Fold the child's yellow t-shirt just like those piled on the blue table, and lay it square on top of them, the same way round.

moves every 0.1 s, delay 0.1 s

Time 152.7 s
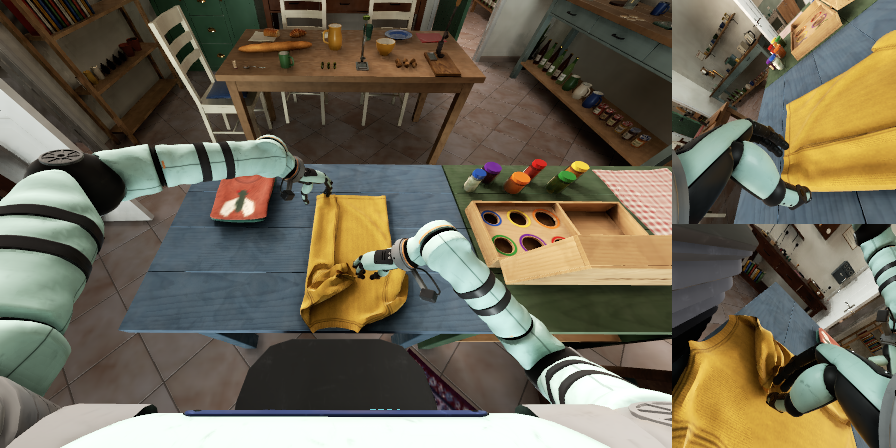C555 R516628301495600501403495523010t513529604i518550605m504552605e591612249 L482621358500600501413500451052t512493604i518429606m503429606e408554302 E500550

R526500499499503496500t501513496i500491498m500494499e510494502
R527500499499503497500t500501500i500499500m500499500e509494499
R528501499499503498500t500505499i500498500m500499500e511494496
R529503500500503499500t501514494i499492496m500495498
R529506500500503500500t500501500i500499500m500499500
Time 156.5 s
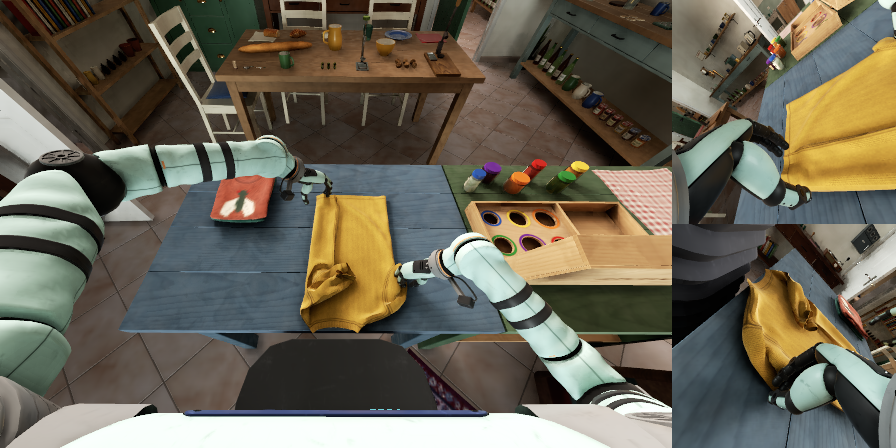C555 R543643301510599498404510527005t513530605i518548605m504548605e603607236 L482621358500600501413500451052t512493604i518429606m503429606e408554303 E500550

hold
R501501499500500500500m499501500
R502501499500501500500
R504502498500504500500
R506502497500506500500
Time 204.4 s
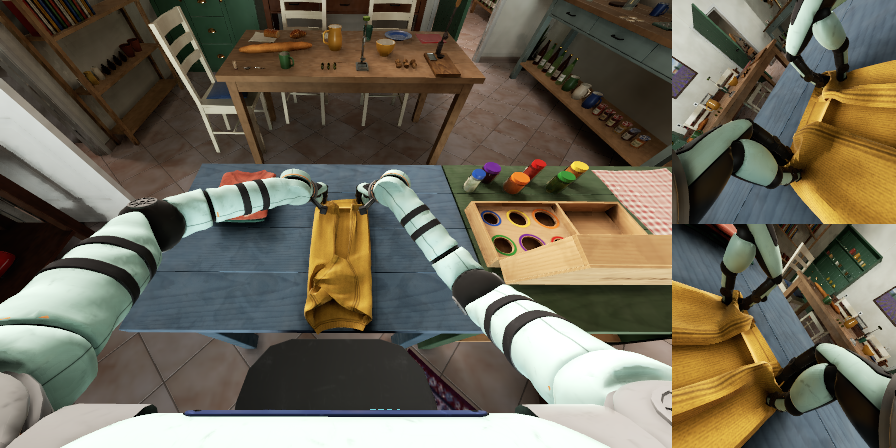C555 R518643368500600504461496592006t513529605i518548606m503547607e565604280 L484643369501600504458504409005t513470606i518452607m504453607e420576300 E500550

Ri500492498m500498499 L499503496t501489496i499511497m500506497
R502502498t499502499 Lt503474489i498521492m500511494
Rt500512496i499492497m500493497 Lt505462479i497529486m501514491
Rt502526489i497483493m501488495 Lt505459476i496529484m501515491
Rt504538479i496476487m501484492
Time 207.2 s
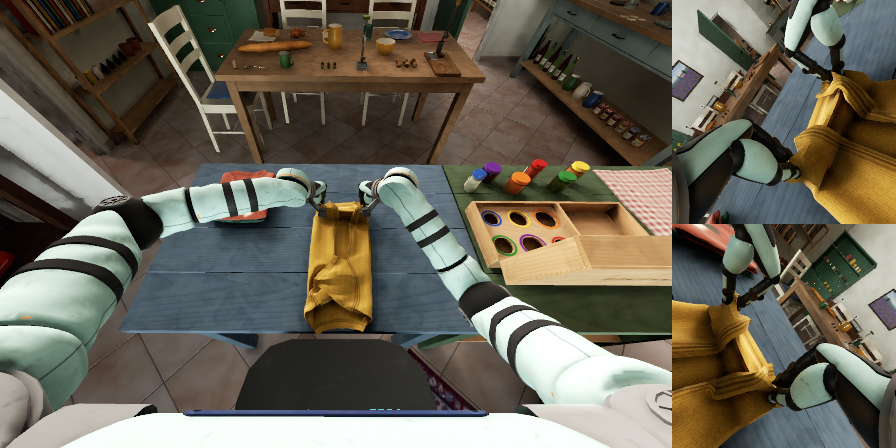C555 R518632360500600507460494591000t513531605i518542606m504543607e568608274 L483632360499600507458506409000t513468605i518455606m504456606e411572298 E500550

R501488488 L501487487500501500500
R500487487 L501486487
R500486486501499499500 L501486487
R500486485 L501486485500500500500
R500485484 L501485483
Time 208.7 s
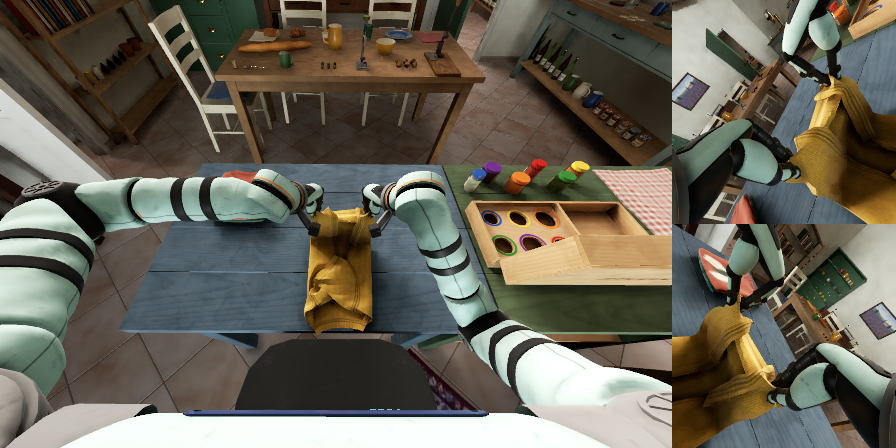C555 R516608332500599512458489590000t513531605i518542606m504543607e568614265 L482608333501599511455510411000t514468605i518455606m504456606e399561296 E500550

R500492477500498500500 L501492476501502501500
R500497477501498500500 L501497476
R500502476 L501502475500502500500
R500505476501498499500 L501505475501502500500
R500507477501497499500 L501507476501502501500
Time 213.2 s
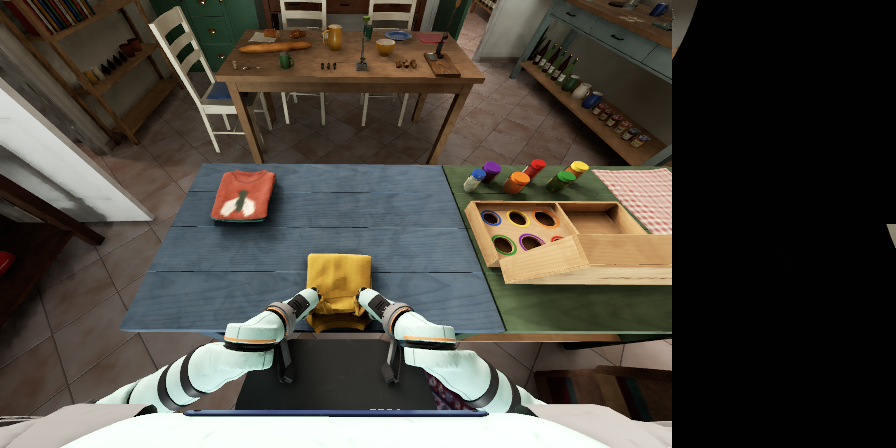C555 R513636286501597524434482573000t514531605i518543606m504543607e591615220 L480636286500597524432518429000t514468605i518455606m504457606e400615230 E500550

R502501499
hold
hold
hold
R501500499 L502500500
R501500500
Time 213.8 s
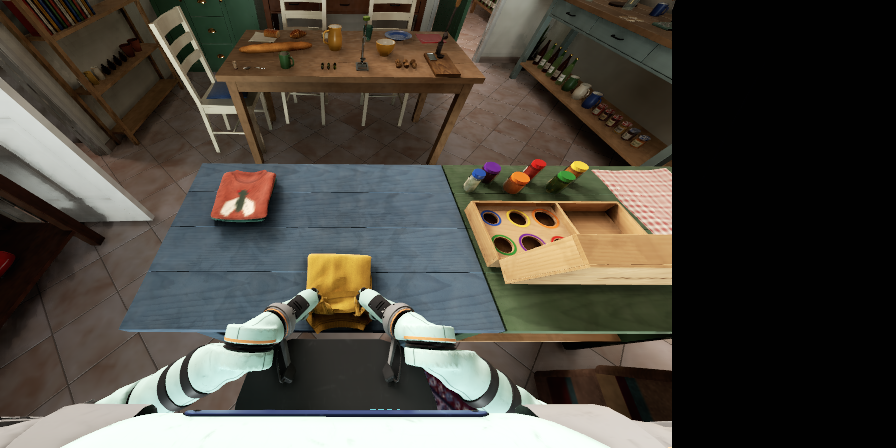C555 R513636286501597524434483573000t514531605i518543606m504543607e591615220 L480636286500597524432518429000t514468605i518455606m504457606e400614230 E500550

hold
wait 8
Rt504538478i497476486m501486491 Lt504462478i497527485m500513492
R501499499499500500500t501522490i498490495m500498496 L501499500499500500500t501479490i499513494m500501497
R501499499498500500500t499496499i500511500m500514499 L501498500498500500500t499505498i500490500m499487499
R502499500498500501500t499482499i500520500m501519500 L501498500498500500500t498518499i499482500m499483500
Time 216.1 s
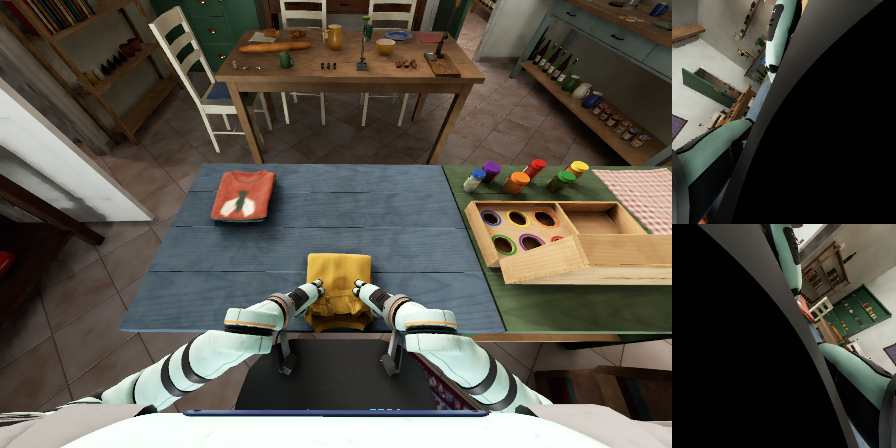C555 R513635287499599514436489576040t513513605i517566606m503565605e589617222 L480635287501599515433511427040t513487604i517434605m503435605e401615233 E500550

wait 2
R501496499499500500500 L501496500499499501500
R501492500498500500500 L501492500497499500500
R502491501498500500500 L502490500497499500500
R502490501497501499500 L502489501497499500500
R501489502497502500500 L502488503497498500500
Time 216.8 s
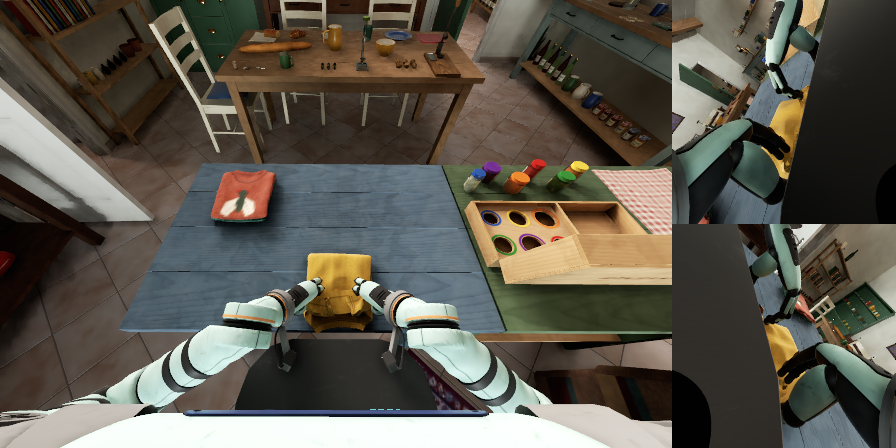C555 R514631287500599511436491576040t513513605i517566606m503565605e586618225 L480631288500599511434508425040t513487604i517434605m503435605e404617235 E500550

R501489504497502500500 L502489504496498501500
R501491505496502500500 L501490505496498501500
R501492507495503500500 L501492506496497500500
R501494509495504500500 L502493509495496500500
R501495512495504500500 L502494512495495500500
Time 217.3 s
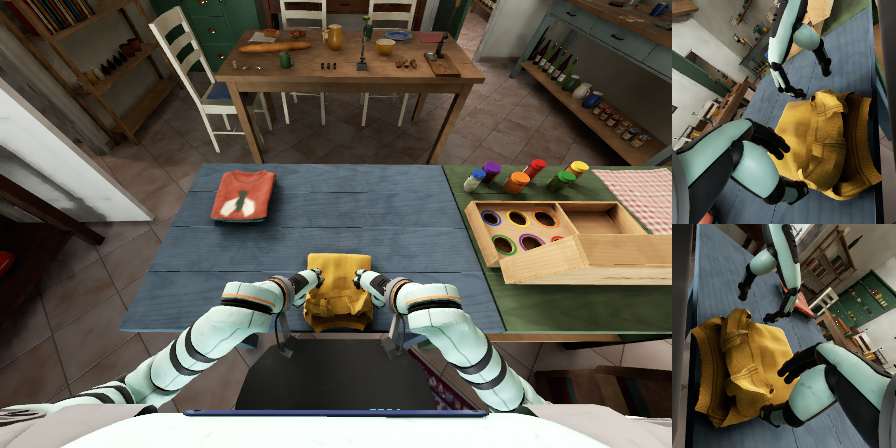C555 R513626290500600503439498579040t513513605i517566606m503565605e578621231 L480626291500600503438502422040t513487604i517434605m503435605e411618241 E500550

R502496518495506500500 L503496517495495500500
R502497522495507500500 L503496522495494501500
R501498524495507499500 L503496524495493501500
R502498525496507499500e488497535 L503497524495493500500
R502498523497506500500e499493537 L502498523496493500500e504495522
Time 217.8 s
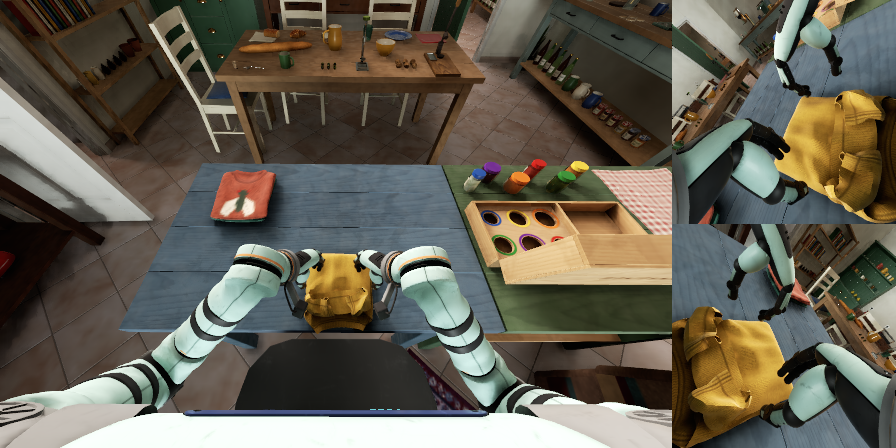C555 R514625302500600493449507586040t513513605i517566606m503565605e570621243 L481624302500600492447493415040t513487604i517434605m503435605e419619252 E500550

R502499521497506500500e496493530 L502499521497494501500e503494519
R502501518497505499500 L502501517497495501500
R502503515497504500500 L502503514497496501500
R502504513498504500500 L502504513498496501500
R502505512498504500500 L502505512499496501500
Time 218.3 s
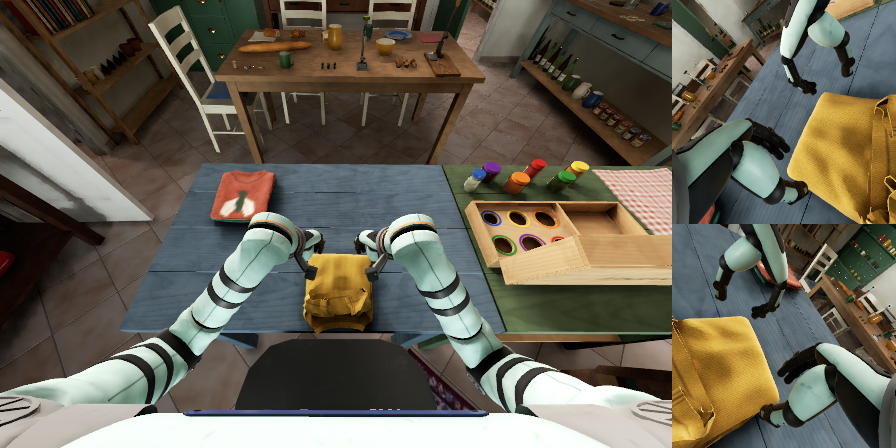C555 R514625311500599486457512589040t513513605i517566606m503565605e568619251 L481625312500599485455487411040t513487604i517434605m503435605e422617258 E500550

R502507511499503500500e498495515 L502506511499497500500
R501507509499503499500e502494515 L501506509499497500500
R502506508e499495513 L501506507499498501500
R502505506499502500500e497497510 L501505506499498501500
L501502503
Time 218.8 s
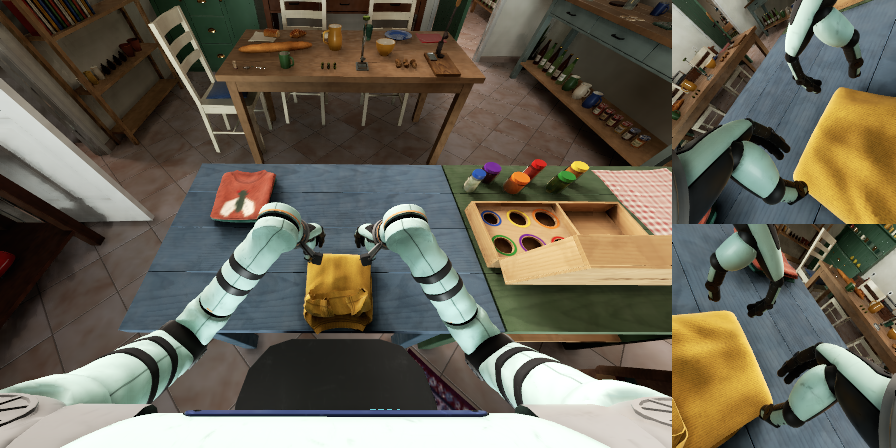C555 R515629318500599483462516591040t513513605i517566606m503565605e569618255 L481629318499598482461483409040t513487604i517434605m503435605e424616261 E500550

R501500500
hold
hold
R501501498 L502501498
R501504499501500500500 L502504499
R501506499 L501505499501500500500
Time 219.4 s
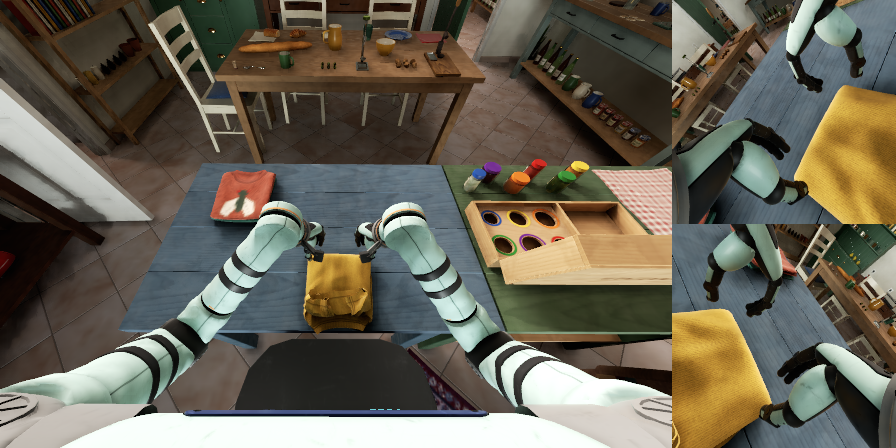C555 R514630319500598483463516592040t513513605i517566606m503565605e569618256 L482630319500598482462483409040t513487604i517434605m503435605e424616262 E500550

R501506499 L501506499
R501507498501500500500 L501507498501501500500
R501508498 L501508498501501500500
R501508498501500501500 L501508499501500500500
R501509499 L501508499501500500500
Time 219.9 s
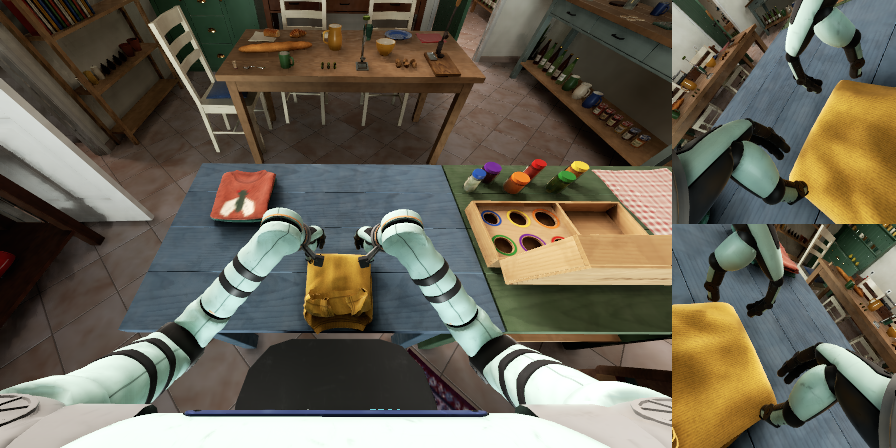C555 R514635319500599484463515592040t513513605i517566606m503565605e571618253 L482635319500599484461485409040t513487604i517434605m503435605e422616260 E500550

R501509499501500500500 L502508499501500500500
R501508499 L502508499501500500500
R501507499501500500500 L501507498501500500500
R501506499 L501506499501500500500
R501506498501500500500 L501506499
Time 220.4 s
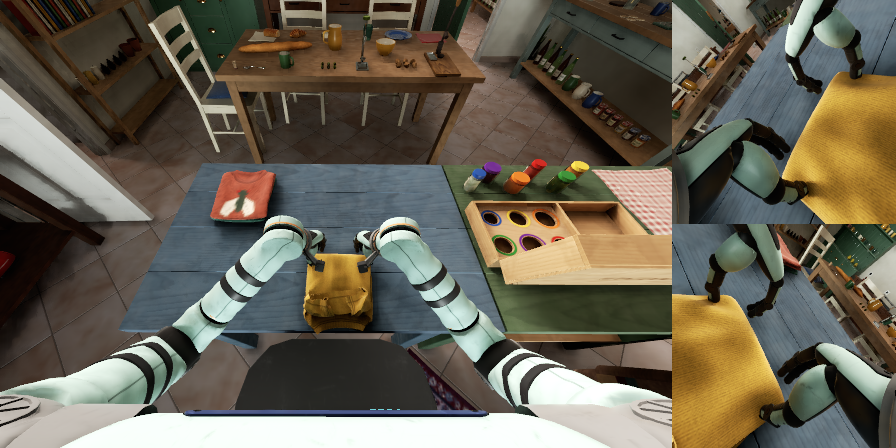C555 R514639319500599485463514592040t513513605i517566606m503565605e572618252 L482639319500599485461486409040t513487604i517434605m503435605e421617258 E500550

R501505498 L501504499501500500500
L501502498
hold
L501499499
Lt500499501
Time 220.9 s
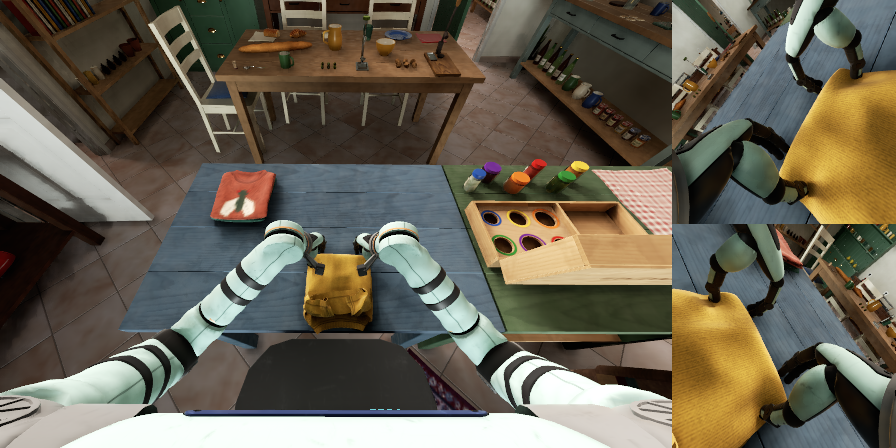C555 R514641319500599486463513592040t513513605i517566606m503565605e573619251 L482641320500599486461487409040t513487604i517434605m503435605e421617257 E500550

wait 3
R501500499 L501500499
R501501499 L501501499
R501502499 L501502498
R502502499 L501502498t500500499
R502502499 L501502498
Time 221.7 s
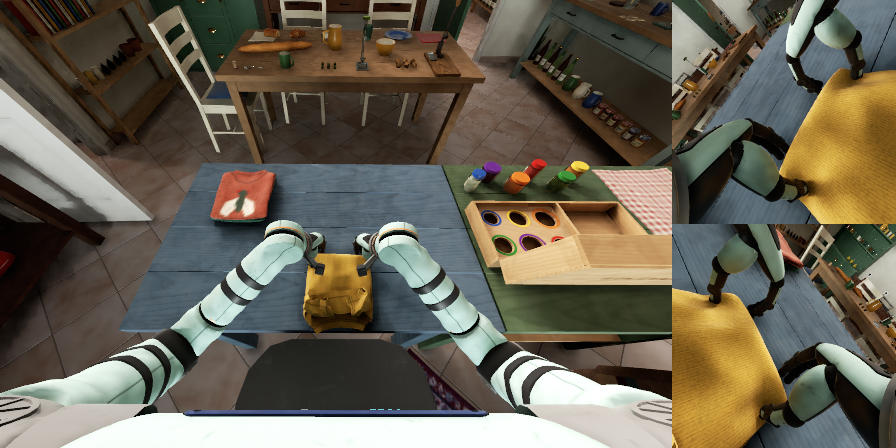C555 R514642319500599486463513592040t513513605i517566606m503565605e573619251 L482642320500599486461487409040t513486605i517434605m503435605e421617257 E500550

L501503498
R501501498 L501503499
L501502499
hold
hold
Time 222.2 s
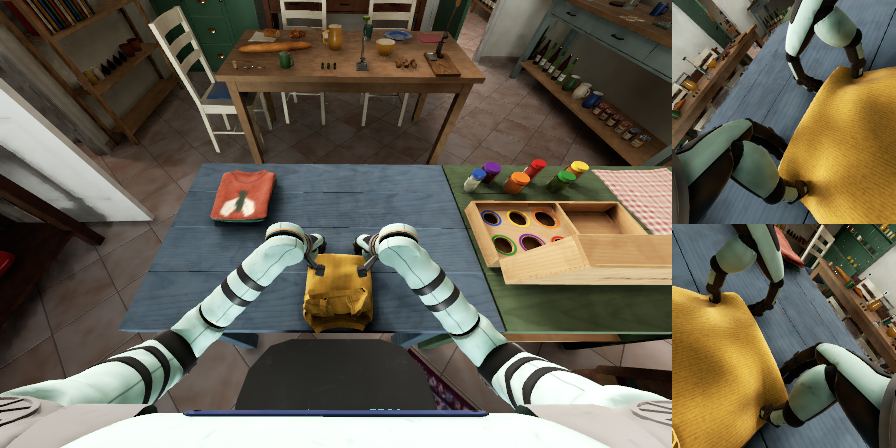C555 R514642319500599486463513592039t513513604i517566606m503565605e573619251 L482643320500599486461487409040t513487604i517434605m503435605e420617257 E500550

hold
Rt500504500i500495500m500497500 L501502498t500496500i500504500m500503500
R501500498t500505500i500494500m500495500 L501502497t500495500i500505500m500504500
R502500497t500505500i500494499 L500501496
R502500497t500505500i500493500m500496500 L500501496i500504500m500504500
R502501497i500494500m500496500 L500501496t500496500i500504500m500504500
R502501497t500504500i500495500m500496500 L500501496i500504500m500504500
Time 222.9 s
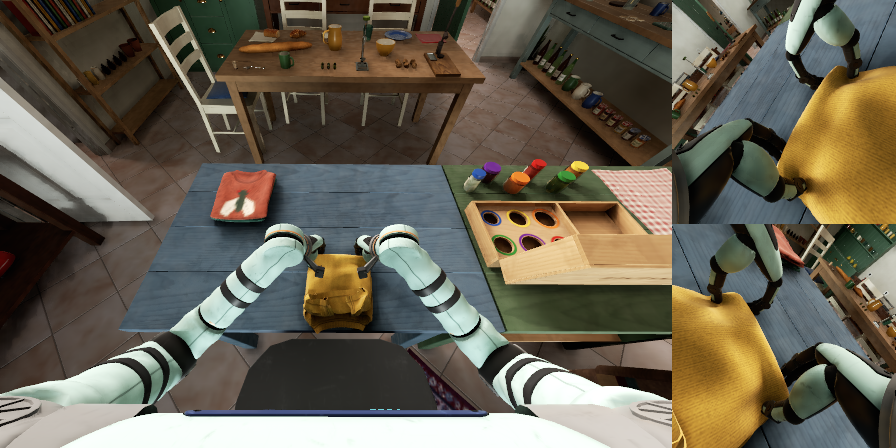C555 R515643318500599486464513592027t513518605i517557606m503559605e574619250 L482643319500599486461487409030t513483604i517440605m503440605e420617256 E500550

R502501496t499505500i500494500m500496500 L500502496t500497500i500504500m500504500
R502502496t499505500i500494500m500496500 L500502496t500497500i500504500m500504500
R502502496t500505500i500494500m500496501 L500501496i500505500m500504500
R503502497t500505499i500493499m500495500 L500501496t500498500i500505500m500504500
R503502497t500505500i500493499m500495500 L500502496t499498501i500505500m500504501
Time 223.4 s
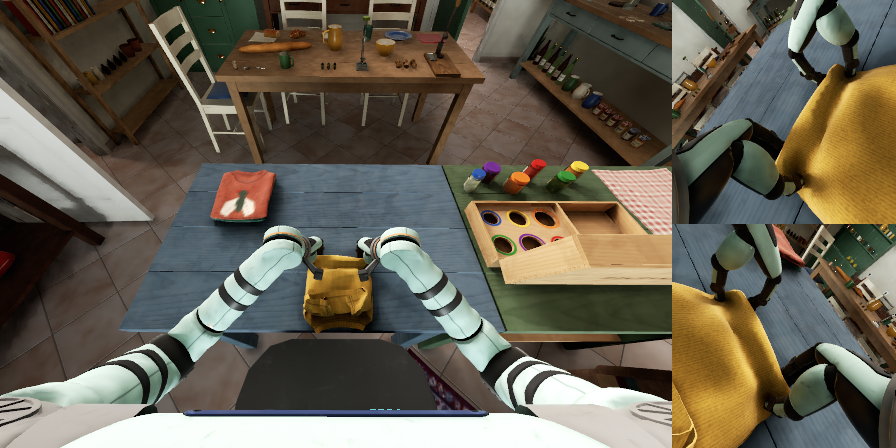C555 R515643316500599486464513592015t513523605i518550606m503553606e574619249 L481643317500599486461487409019t513478604i517446605m503446605e420618255 E500550

R502502496t500505500i500493500m500494500 L500502496t499498501i500506500m500504500
R502502496t499505500i500493500m500495500 L500502496t499498501i500506500m500505500
R502502496t499506500i500491498m500494500 L500502496t499497501i500507500m500506500
R502502497t499506499i500495498m500494499 L500502496t499496500i500508499m500505500
R502502497t499502499m500493499 Lt499495500i500509499m500506500
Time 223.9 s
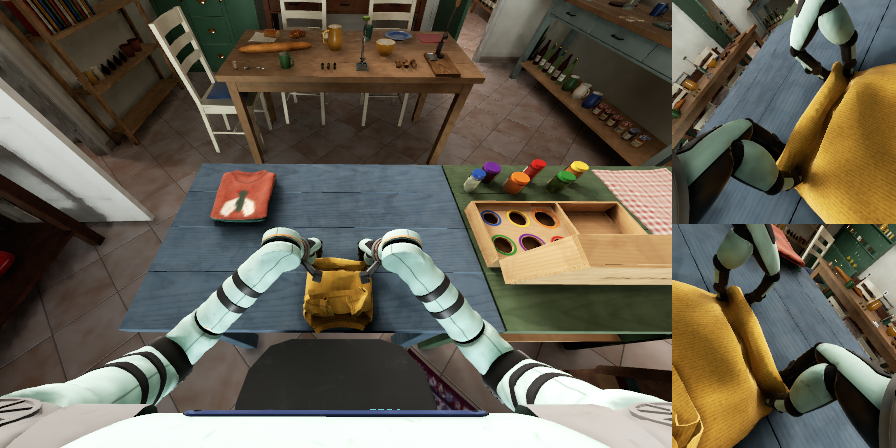C555 R516643315500599486464513592007t513527605i518546607m503547606e575619248 L481643316500599486461487409011t513474605i518450607m503452606e419618254 E500550

Rm500493499 L501502497t499496500i500505499m500507500
Rm500493499 Lt499499500m500507499
Rt500514496i499490496m500496497 Lm500508498
Rt502528489i497482491m501492494 Lt500486496i499513496m501506497
Rt504539480i496475485m501488492 Lt502471489i498522491m501510494
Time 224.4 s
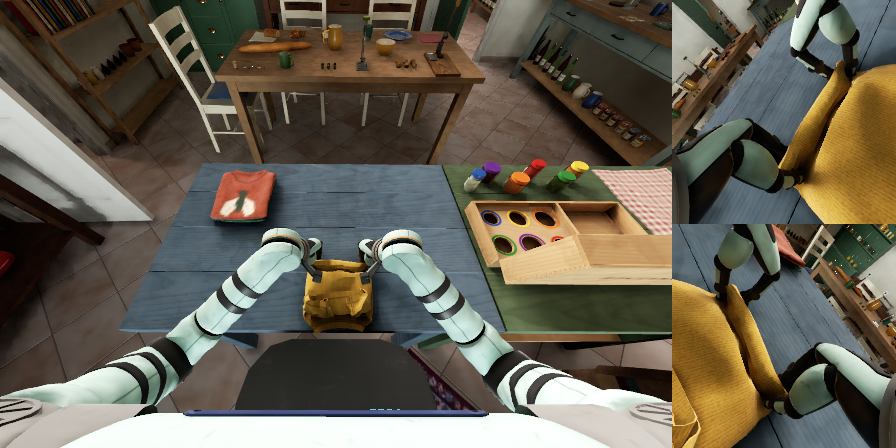C555 R516643315500599486464513592004t513525605i518541605m503542606e575619248 L481642316500599486461487409008t514475605i518452607m503457607e419618254 E500550

Rt505540478i496475484m501488492 L500502498t504460479i497530484m501513491
Lt504460478i497528484m501514491
Ri496474484
hold
R502499499 L501500498t504461478i497528484m501515491
R502497498 L501497498
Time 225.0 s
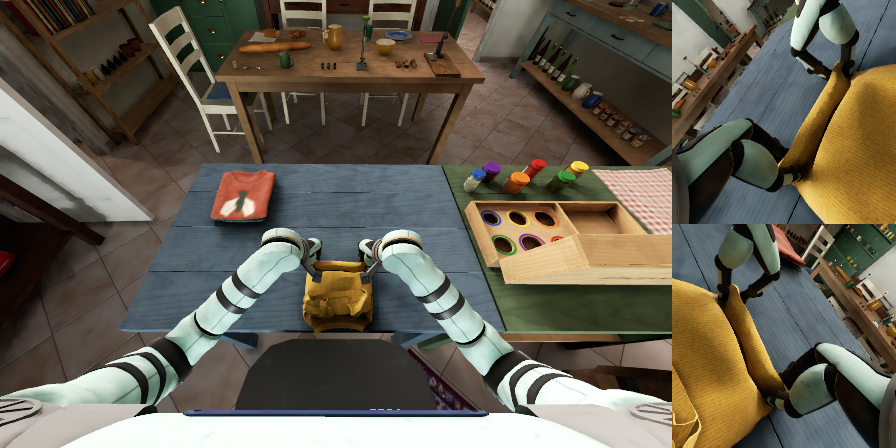C555 R516643315500599486463513592002t514527604i518542605m505543605e575619248 L481642316500599486461487409003t514472605i518456606m504457606e419618254 E500550

R501494498501500501500i496473484 L501495497501500500500
R501492497 L501492497
R501490496501500500500 L501490496t505460477
R502489496m500486492 L501489496501500500500
R501489497501500500500 L501489497
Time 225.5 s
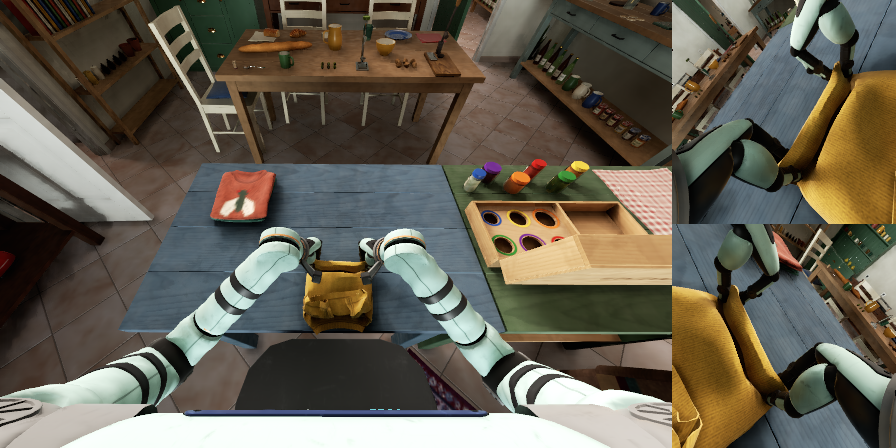C555 R516639314500599487463512592002t514528604i518542606m505543605e574619247 L481639315500599487461488409003t514472605i518457606m503457606e420618253 E500550

R501490497t505538479 L501489497501501500500
R501490497501500500500i496473483 L501490497
R501491498 L501490498501500501500
R501492498501500500500 L501491498
R501493498 L501493497501500500500
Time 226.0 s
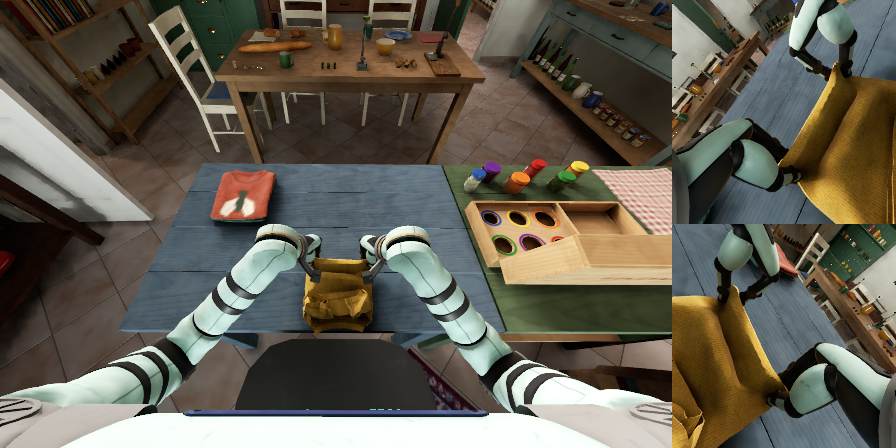C555 R516633313500599489463510593002t513527604i518542605m502543605e573620248 L481633314500599489461490408003t514472605i518457606m503457606e421618254 E500550

R502496498 L501496498
hold
L501499499
hold
R501499499
R501495499 L501495498
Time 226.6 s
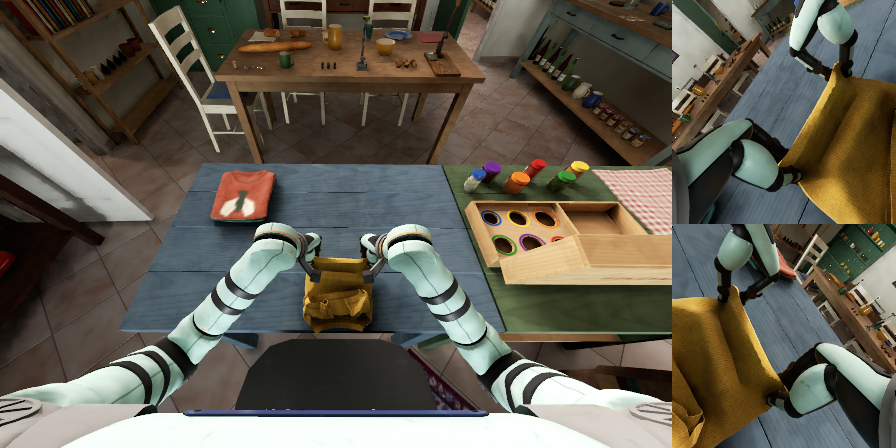C555 R516632313500599490464510593002t513527604i518542605m502543605e572620248 L481632314500599490461491408003t514472605i518457606m503457606e421618254 E500550

R501491498501500500500 L501491497501500500500
R501489498502501500500 L501488497502500500500
R502487498502501500500 L501486497502500501500
R501485498502500500500 L502485498502500501500
R501485498503500500500 L502484498502500500500
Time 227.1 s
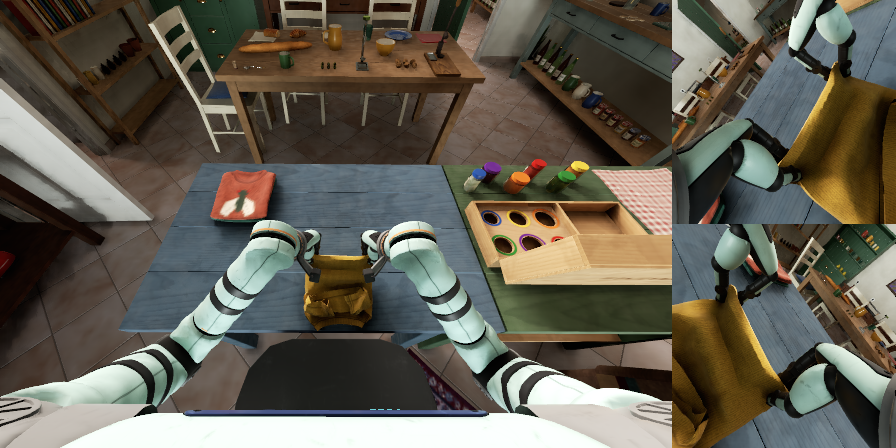C555 R516625312500600493464507593002t513527604i518542605m502543605e570620249 L481625313500600493461493408003t514472605i518457606m503457606e423618256 E500550

R501484498503500500500 L501484498502500500500
R501483498502500500500t505539479 L501482497503500500500
R501482499502500500500e496495517 L501481498503500501500
R501481499503500500500m502486492e503492522 L501480498503500501500
R501480498503500500500e498494520 L502480498503500500500
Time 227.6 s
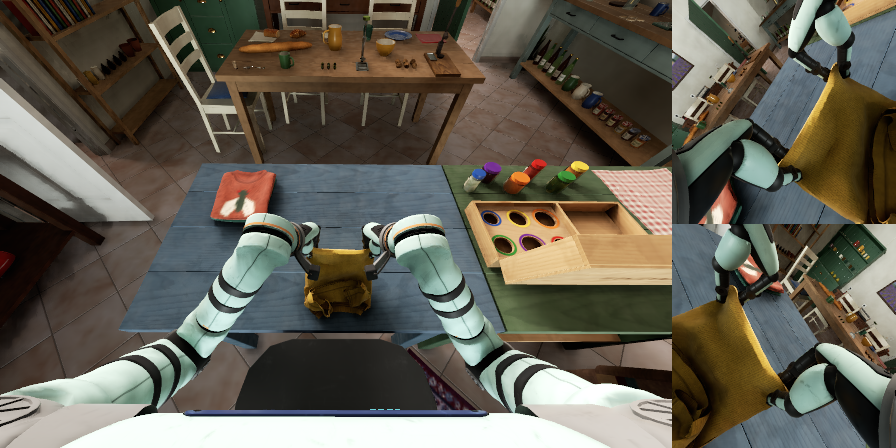C555 R515617313500600497464503593002t513528604i518542606m502543606e569619252 L481617313500600497461497408003t514472605i518457606m503457606e426618257 E500550

R501480499503500500500 L502480498503500500500e498495514
R501479500503500500500e492494519 L501479499e492491519
R501479500503500500500e499490523 L500478500503500500500e495490518
R501479501503500500500e497490523 L501478501503500500500e495490518
R502479502503500500500e497489524 L502478502503500501500e493487522
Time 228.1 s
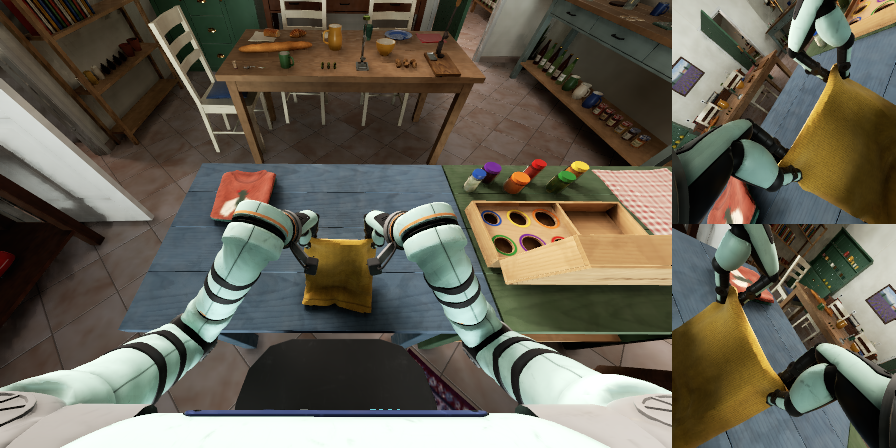C555 R515606313500600503464497593002t513528605i518542606m504543606e569616260 L481605313500600503461503408003t514472605i518457606m503457606e428615264 E500550

R502479504503500500500e500486526 L502478503503500501500e495488520
R501479505503500500500e499485525 L502478504503500500500e499490516
R501479504503500500500e500484526 L502478504503500500500e494487518
R502479504503500500500e506480527 L501478503503500500500e485482523
R502480505503500501500e510477528 L501479503503500500500e481478524
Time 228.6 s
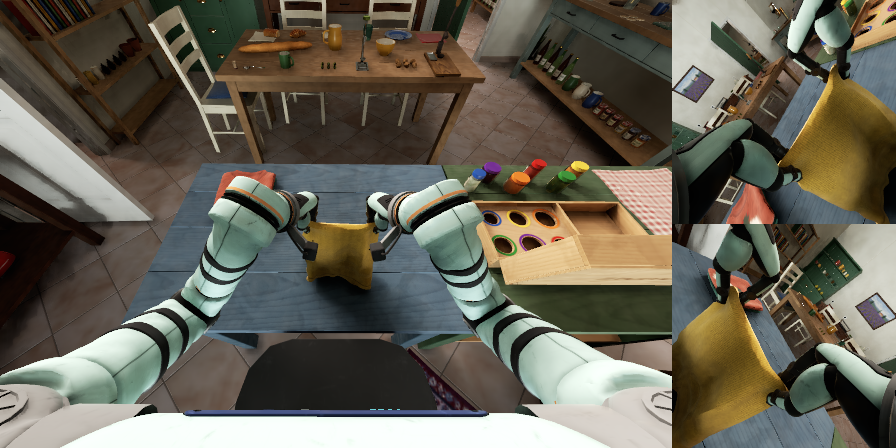C555 R515593316500600510464491593002t513528605i518543606m504543606e571607274 L481593317500600509461509408003t514472605i518457606m503457606e427607277 E500550

R501481505503500501500e511475527 L501479504503500500500e480476523
R501481505503500500500e510475525 L501480505503500500500e481477520
R502482506503500500500e508475522 L502481505503500500500e484478516
R502483506503500500500e507476519 L502482505502500500500e485480513
R501484506e505478517 L502484505502500500500e486481510
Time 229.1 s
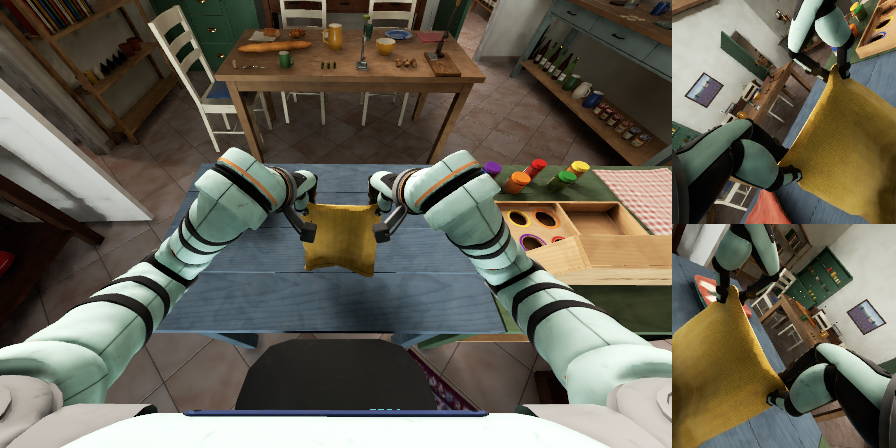C555 R516585320500599515464486592002t513528604i518543606m504544606e578596284 L481585321500599515461513409003t514472605i518457606m503457606e420595288 E500550

R501485506502500501500e500484513 L502485505503500500500e487483508
R501486506503500501500 L501485505e488485506
R502487506503500500500 L501486505502500500500e492491503
R502488505502500500500 L502488505502500500500e497498501
R501490504502500500500 L502489504502500500500
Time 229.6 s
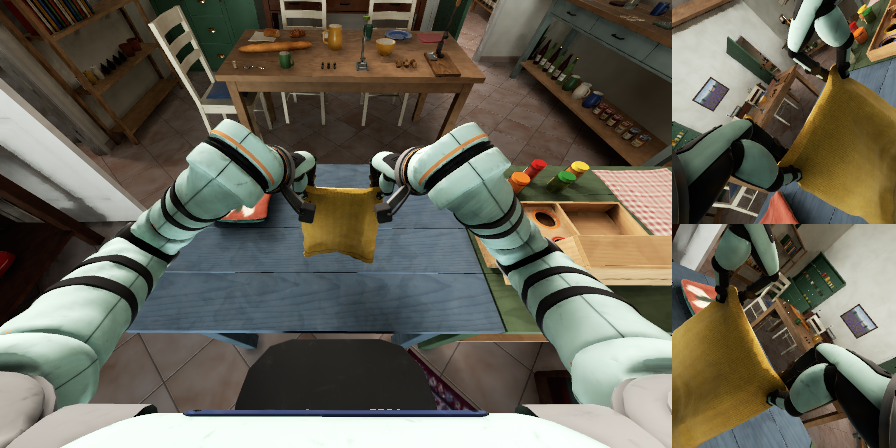C555 R516577325500598519464482592002t513528604i518543606m504544606e581587290 L481577326500598519461517409003t514472605i518456606m503457606e415583295 E500550

R501491504502500500500 L502490503502500500500
L502493501
R502497499
hold
hold
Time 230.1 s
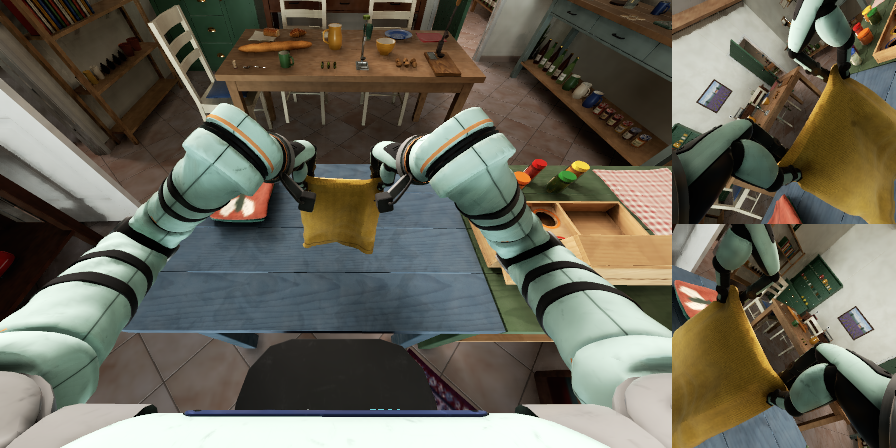C555 R516575327500598520464481592002t513528604i518543606m504544606e581585291 L481575327500598520461519410003t514472605i518456606m503457606e416581296 E500550

Li496528483
hold
R501498497
R501497497 L502498496
hold
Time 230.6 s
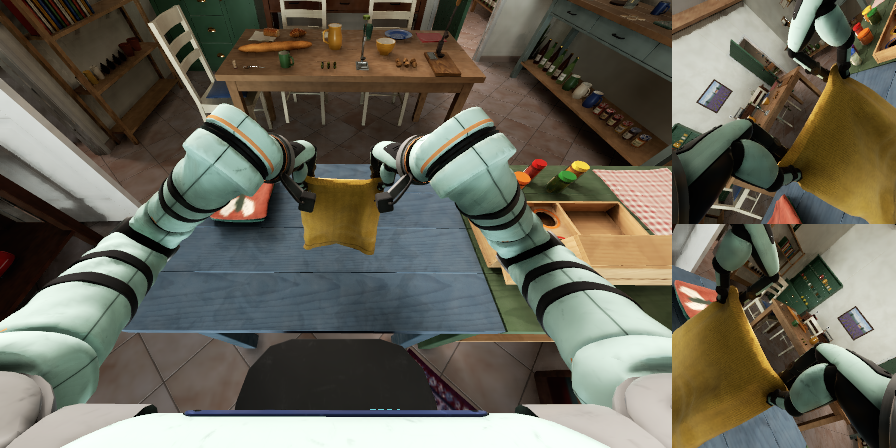C555 R516575327500598521464481591002t513528604i518543606m504544606e581585291 L481575327500598520461519410003t514472605i518457606m503457606e416581296 E500550

hold
hold
hold
hold
hold
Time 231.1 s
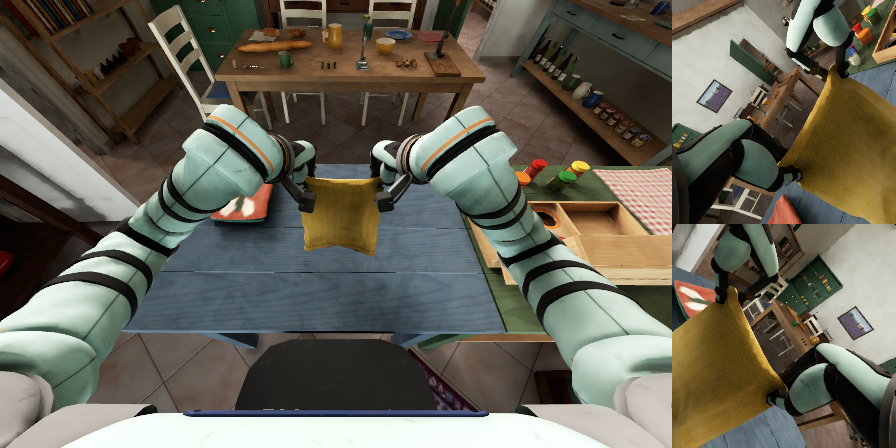C555 R516575327500598521464481591002t513528604i518543606m504544606e581585291 L481575327500598520461519410003t514472605i518457606m503457606e416581296 E500550

Li496528484
hold
Lm502516491
hold
hold
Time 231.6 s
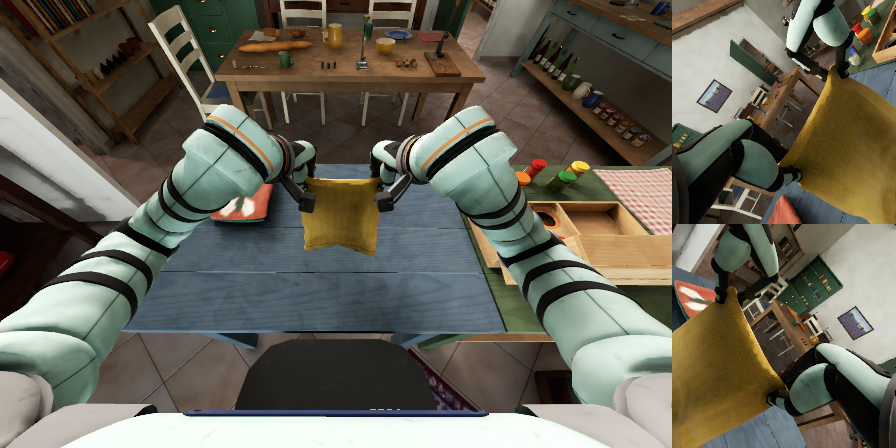C555 R516575327500598521464481591002t513528604i518543606m504544606e581585291 L481575327500598521461519410003t514472605i518457606m503457606e416581296 E500550

Li496528483
hold
hold
hold
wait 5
B500505500
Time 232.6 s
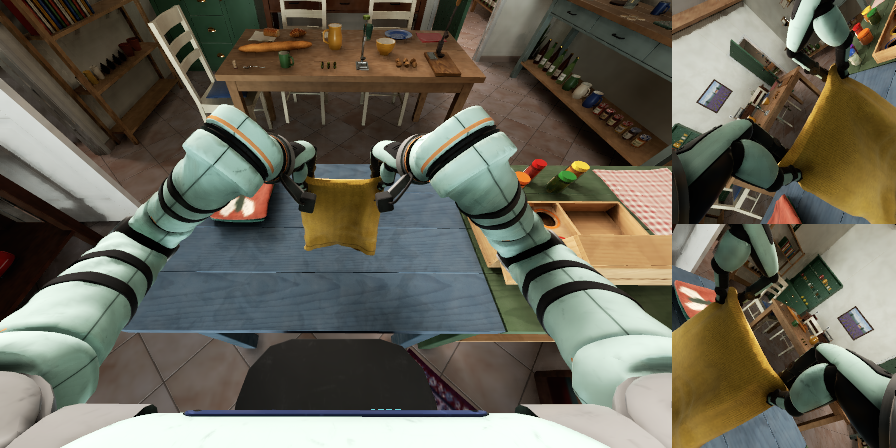C555 R516575327500598521464481591002t513528604i518543606m504544606e581585291 L481575327500598521461519410003t514472605i518457606m503457607e416581296 E500550

B499515500
L498498497 B498526500
B497537501
B497547501
R499498496 B496555501
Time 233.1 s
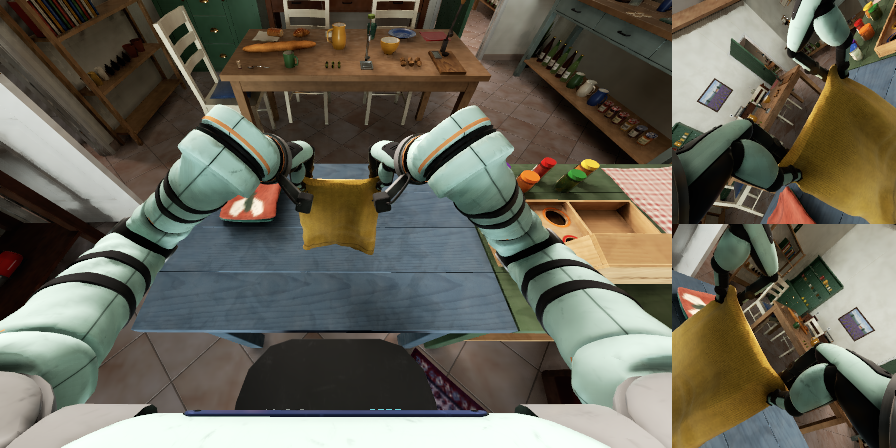C555 R514575327500598520464481591002t513528604i518543606m504544606e579584291 L480575327499598520461519410003t514472605i518457606m503457607e413581295 E500550

B495559501
B495562501
B496563502
B496561502
B496556501
